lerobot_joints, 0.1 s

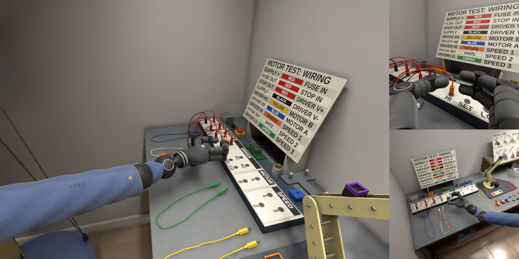R joints 19 37 -54 83 28 1 132, 908 -238 108, 96 29 -2, 29 -96 4, 19, tips 0 -22 159, 15 20 160, -15 20 160. Torso joints 934. Base. Camera 543 -840 538, 34 81 -47, 92 -39 0
{"j1.pos": 18.7, "j2.pos": 37.0, "j3.pos": -53.7, "j4.pos": 82.6, "j5.pos": 28.2, "j6.pos": 1.4, "j7.pos": 131.9, "grip.pos": 13, "thumb_x.pos": 0.0, "thumb_y.pos": -21.6, "thumb_z.pos": 158.6, "index_x.pos": 15.2, "index_y.pos": 20.0, "index_z.pos": 159.9, "middle_x.pos": -15.2, "middle_y.pos": 20.2, "middle_z.pos": 160.0, "t1.pos": 933.9, "forward.pos": 0.0, "left.pos": 0.0, "turn_left.pos": 0.0}

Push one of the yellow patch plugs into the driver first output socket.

{"j1.pos": 19.0, "j2.pos": 38.0, "j3.pos": -54.1, "j4.pos": 84.0, "j5.pos": 27.7, "j6.pos": -0.4, "j7.pos": 130.1, "grip.pos": 13, "thumb_x.pos": 0.0, "thumb_y.pos": -21.7, "thumb_z.pos": 158.6, "index_x.pos": 15.2, "index_y.pos": 20.1, "index_z.pos": 159.8, "middle_x.pos": -15.2, "middle_y.pos": 19.8, "middle_z.pos": 159.6, "t1.pos": 934.1, "forward.pos": 0.0, "left.pos": 0.0, "turn_left.pos": 0.0}
